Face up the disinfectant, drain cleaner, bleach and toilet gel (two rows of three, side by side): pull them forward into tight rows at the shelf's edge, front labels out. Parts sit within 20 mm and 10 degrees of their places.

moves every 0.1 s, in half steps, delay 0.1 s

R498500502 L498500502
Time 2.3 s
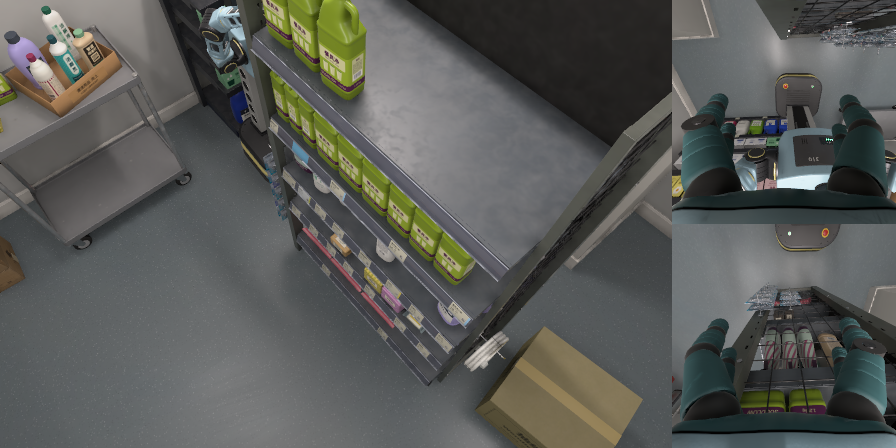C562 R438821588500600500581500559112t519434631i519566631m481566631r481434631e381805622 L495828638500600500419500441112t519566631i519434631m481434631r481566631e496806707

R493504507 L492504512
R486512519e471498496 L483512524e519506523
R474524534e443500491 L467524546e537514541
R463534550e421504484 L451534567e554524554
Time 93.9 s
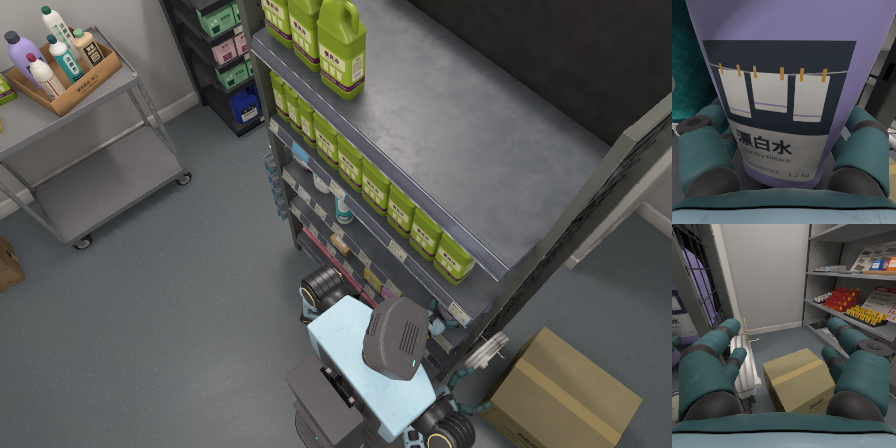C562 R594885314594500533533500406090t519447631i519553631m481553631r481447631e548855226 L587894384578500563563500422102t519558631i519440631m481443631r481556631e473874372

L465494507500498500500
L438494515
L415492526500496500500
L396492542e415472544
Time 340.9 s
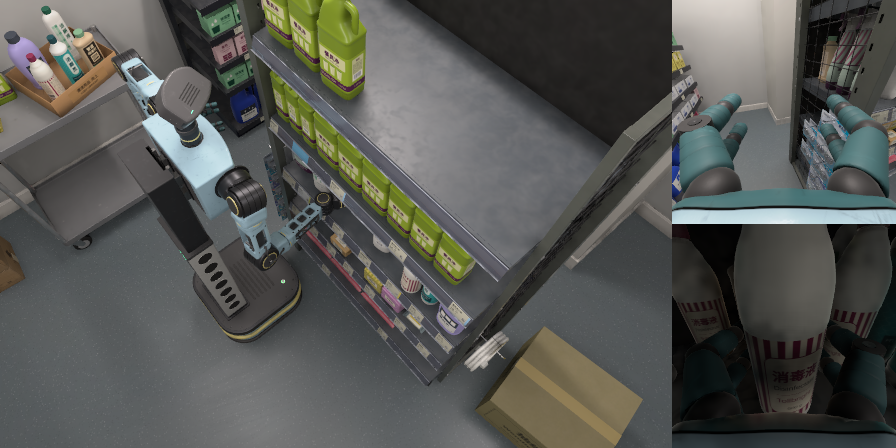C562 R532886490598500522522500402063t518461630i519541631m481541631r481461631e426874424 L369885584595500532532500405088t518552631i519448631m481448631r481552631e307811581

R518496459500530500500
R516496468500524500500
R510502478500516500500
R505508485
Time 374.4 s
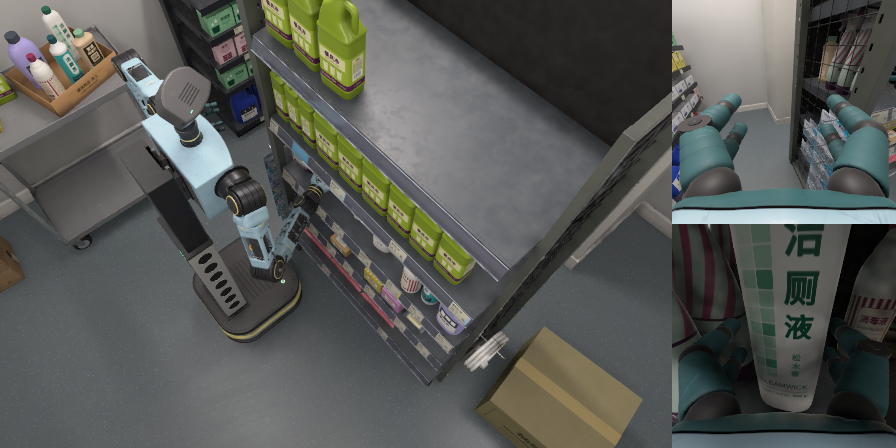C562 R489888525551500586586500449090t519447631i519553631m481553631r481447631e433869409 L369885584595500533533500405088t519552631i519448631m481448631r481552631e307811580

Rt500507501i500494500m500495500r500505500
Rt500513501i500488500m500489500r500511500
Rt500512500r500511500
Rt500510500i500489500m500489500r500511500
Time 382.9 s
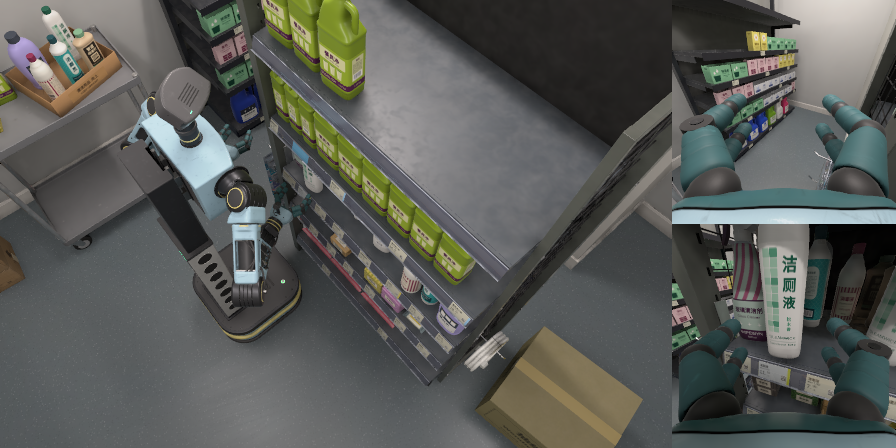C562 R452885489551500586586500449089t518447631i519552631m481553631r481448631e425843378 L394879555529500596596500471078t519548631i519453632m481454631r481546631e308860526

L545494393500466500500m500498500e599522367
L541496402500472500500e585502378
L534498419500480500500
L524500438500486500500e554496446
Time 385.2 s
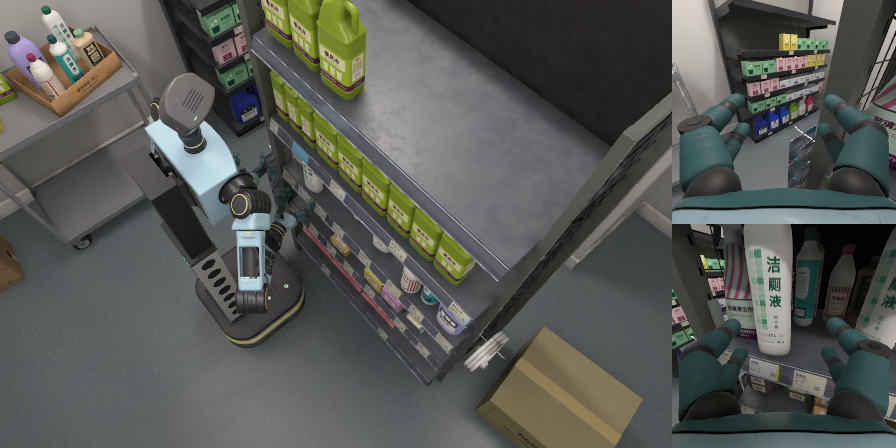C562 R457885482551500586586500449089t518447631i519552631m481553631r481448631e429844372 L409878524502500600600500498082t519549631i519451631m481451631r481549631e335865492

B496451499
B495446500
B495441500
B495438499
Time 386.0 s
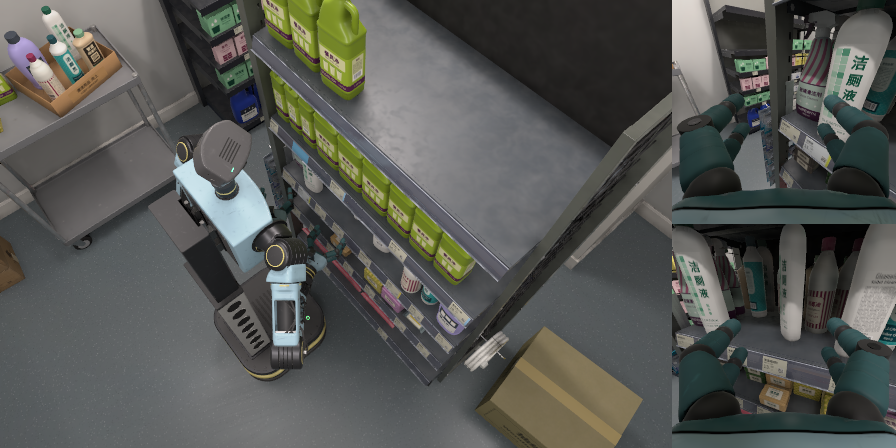C562 R485885441551500586586500449089t518447631i519552631m481553631r481448631e455844333 L437878483502500600600500498082t519549631i519451631m481451631r481549631e362865453

B495443499
B495447500
B496452500
B497459500
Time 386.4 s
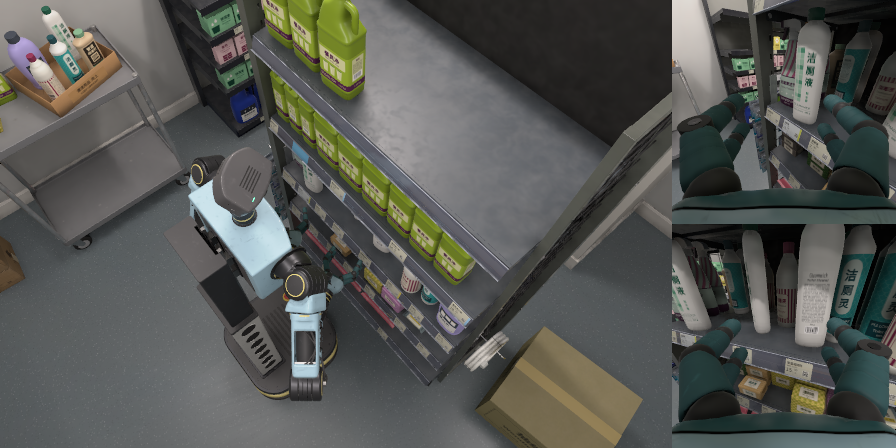C562 R499885421551500586586500449089t518447631i519552631m481553631r481448631e469844312 L451878462502500600600500498082t519549631i519451631m481451631r481549631e376865432

B497467499
B498474500
B499483500
B499492500
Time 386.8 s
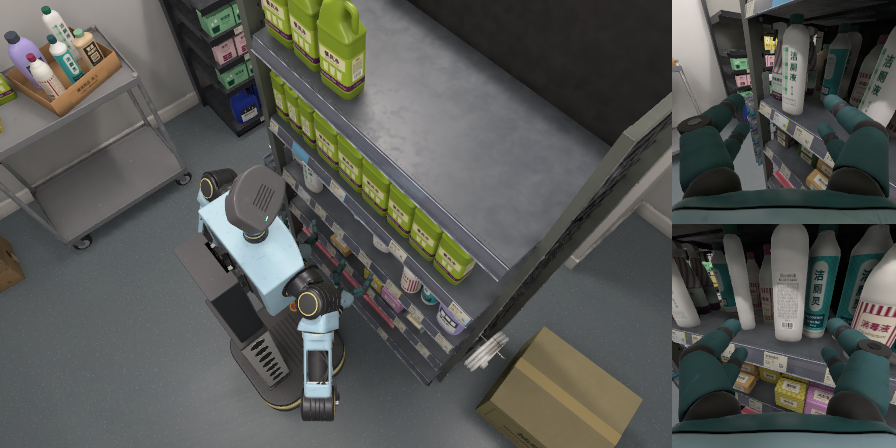C562 R506885410551500586586500449089t518447631i519552631m481553631r481448631e477844300 L458878451502500600600500498082t519549631i519451631m481451631r481549631e385865420

hold
hold
hold
hold
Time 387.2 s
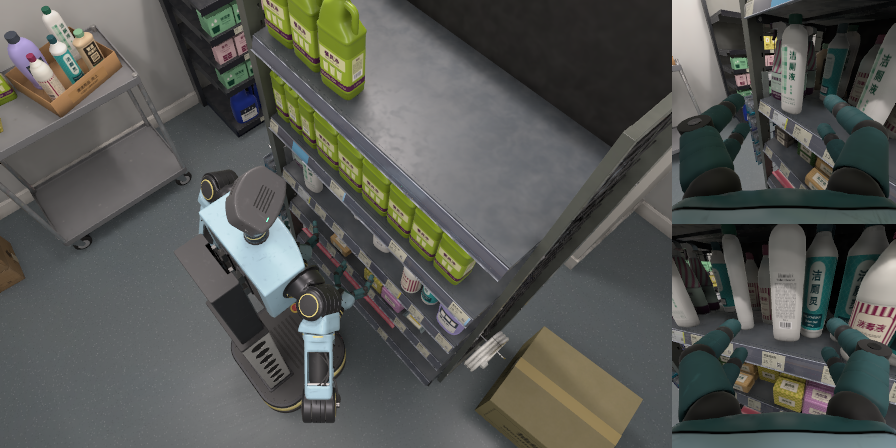C562 R507885409551500586586500449089t518447631i519552631m481553631r481448631e478844298 L458878451502500600600500498082t519549631i519451631m481451631r481549631e386865418

L514500518500504500500e501498496
L525500542500506500500e501498496
L539500572500510500500e504506507
L552500593500514500500
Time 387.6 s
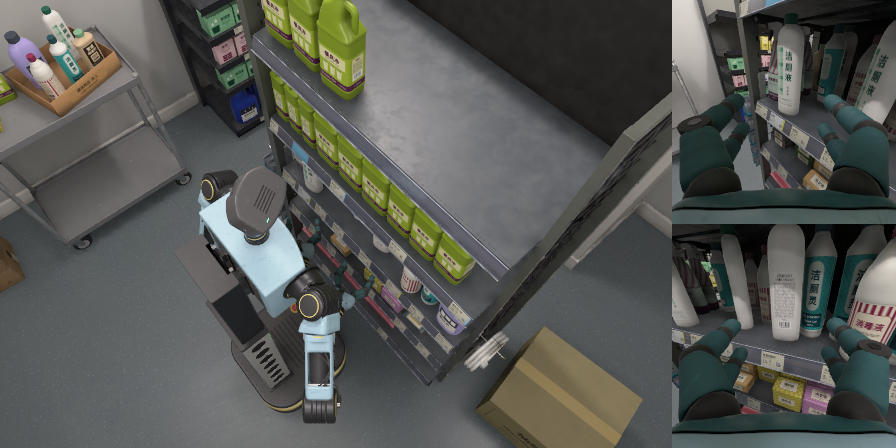C562 R507885409551500586586500449089t518447631i519552631m481553631r481448631e478844298 L461878454504500600600500496082t519549631i519451631m481451631r481549631e386865418

L561500608500518500500
L569500616500520500500
L572500620500520500500
L572500622498522500500
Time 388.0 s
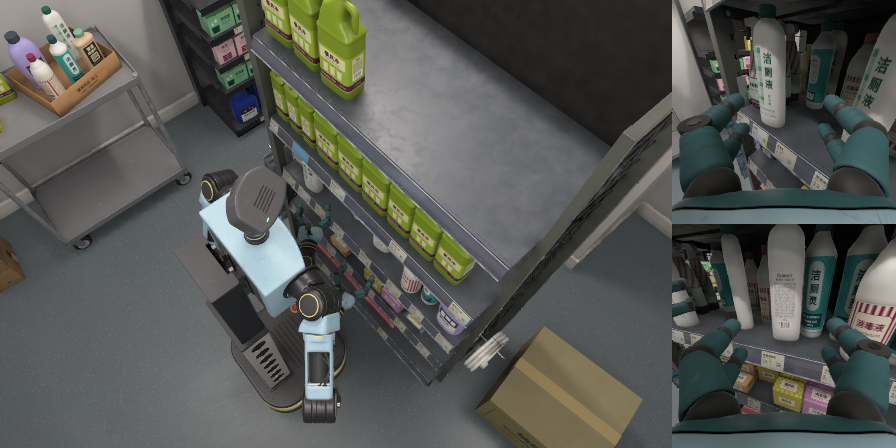C562 R507885409551500586586500449089t518447631i519552631m481553631r481448631e478844298 L471878471512499599599500488082t519549631i519451631m481451631r481549631e389868422

L572498622498522500500
L572498622498522500500e531522569
L570498622500522500500
L568498621500522500500
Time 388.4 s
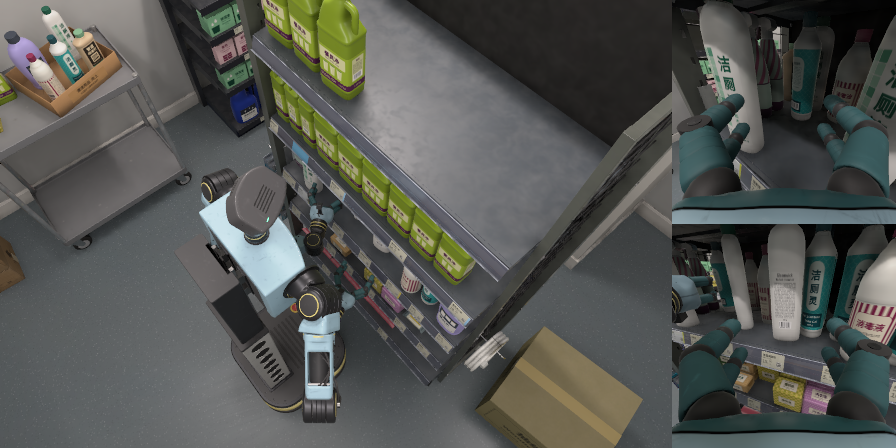C562 R507885409551500586586500449089t518447631i519552631m481553631r481448631e478844298 L483878490523499597597501477082t519549631i519451631m481451631r481549631e394872431

L562498612498520500500
L555498597498516500500
L544498577498514498500
L534500558
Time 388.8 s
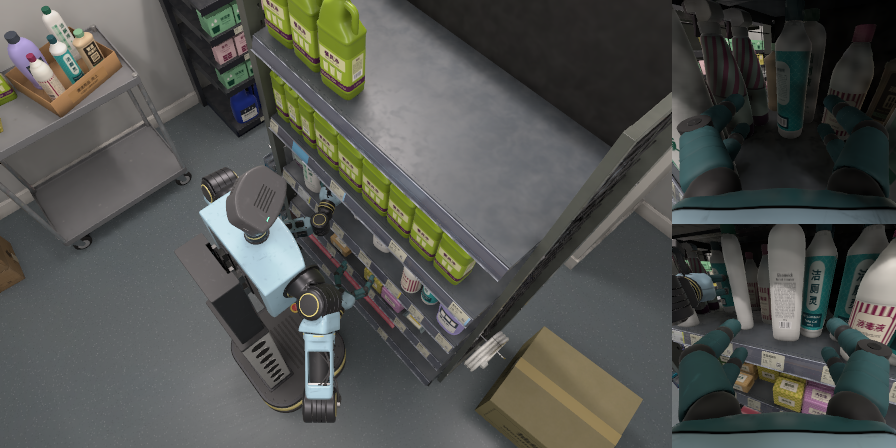C562 R507885409551500586586500449089t518447631i519552631m481553631r481448631e478844298 L493878507532500595595501468082t519549631i519451631m481451631r481549631e400874442

L520500537500508500500
L510500520
hold
hold
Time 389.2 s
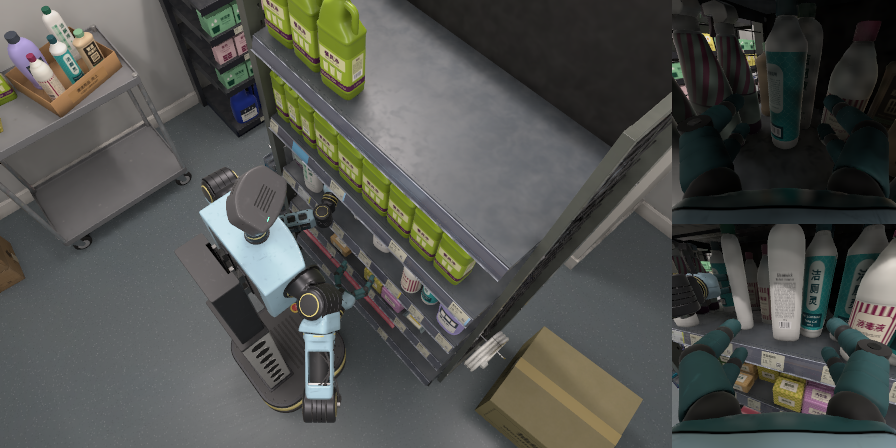C562 R507885409551500586586500449089t518447631i519552631m481553631r481448631e478844298 L497878513536499593593501464082t519549631i519451631m481451631r481549631e403875446

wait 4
L498500498
hold
L498498498
hold
hold
hold
L503500514
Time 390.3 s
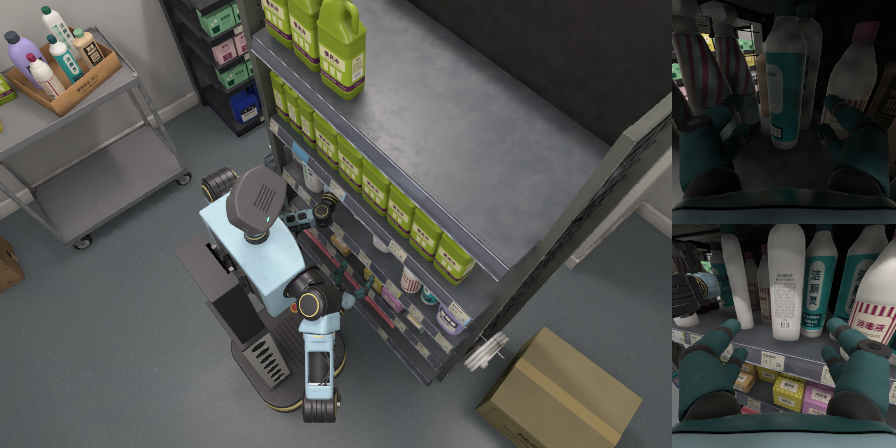C562 R507885409551500586586500449089t518447631i519552631m481553631r481448631e478844298 L497878513536499593593501464082t519549631i519451631m481451631r481549631e403875446

L510500527498502498500
L518500549498504498500
L524500565498508500500
L529500580500508500500
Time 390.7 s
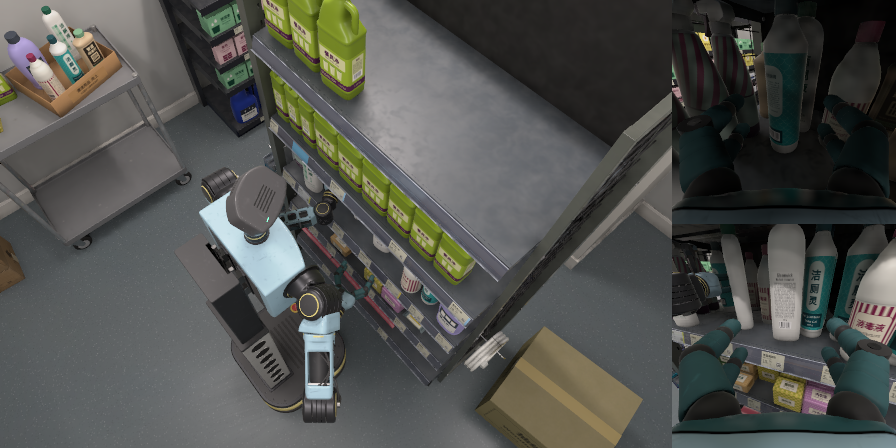C562 R507885409551500586586500449089t518447631i519552631m481553631r481448631e478844298 L499878516537500593593500463082t519549631i519451631m481451631r481549631e404875448

L532500583500510500500e526494558
L531500579500508500500
L527498570500508500500
L520498555
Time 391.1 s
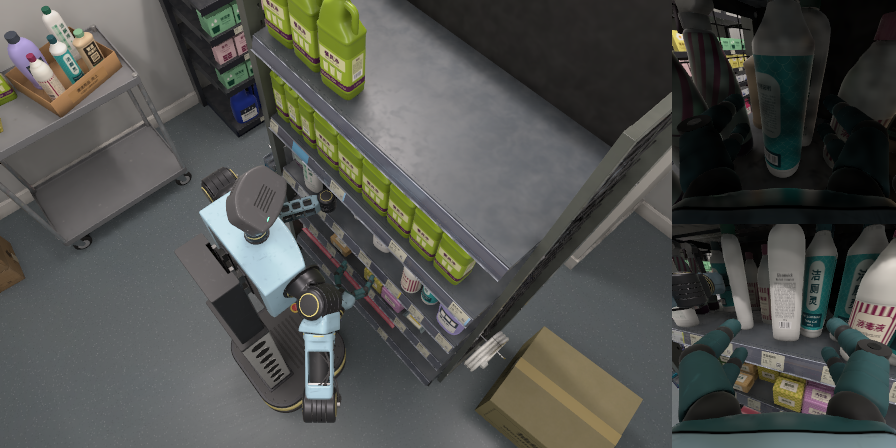C562 R507885409551500586586500449089t518447631i519552631m481553631r481448631e478844298 L504878529541500591591500459082t519549631i519451631m481451631r481549631e409874456

L515500542498506500500
L510500527
hold
hold
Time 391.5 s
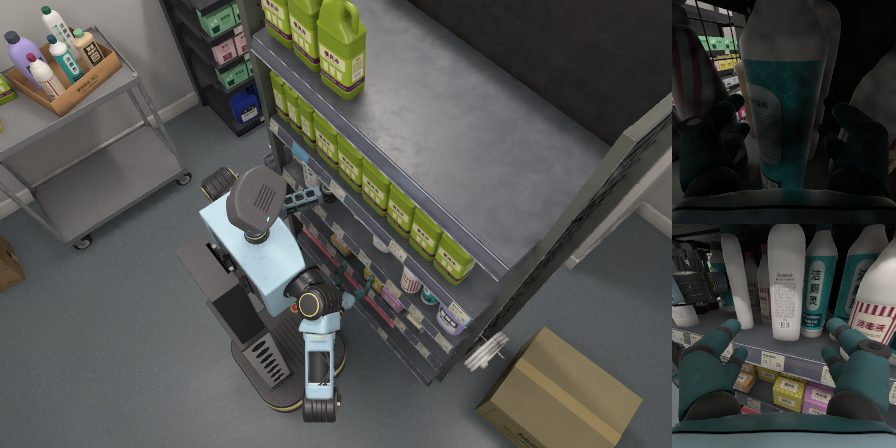C562 R507885409551500586586500449089t518447631i519552631m481553631r481448631e478844298 L507878536543500590590500457082t519549631i519451631m481451631r481549631e411873461

L498498500500500500500t500493500i500506500m500505500r500495500
Lt500487500i500512500m500511500r500489500
Lt500487500i500512500m500511500
Lt500488500i500512500m500511500r500489500
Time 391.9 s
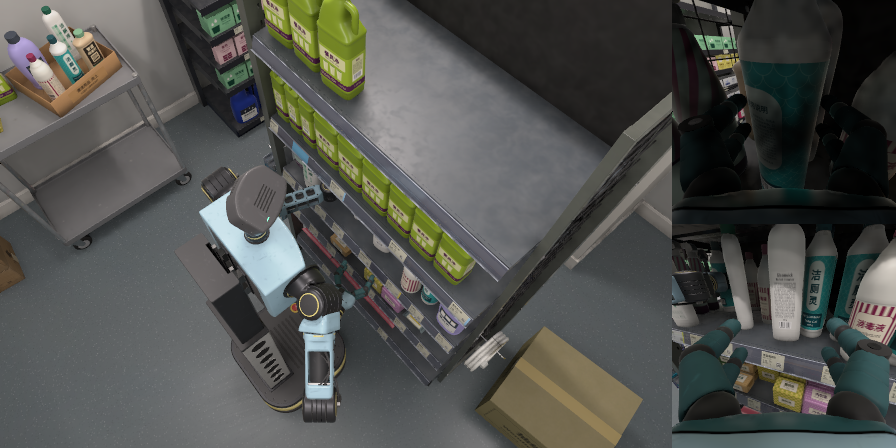C562 R507885409551500586586500449089t518447631i519552631m481553631r481448631e478844298 L507878537544500590590500456071t519543631i519455631m481455631r481545632e412873461

Lt500499500i500510500m500511500r500489500
Lt500492499i500513499m500512499r500489499
Lt500482497i500527495m500525495r500476495
Lt500474493i500537489m500535489r500465489
Lt500475494
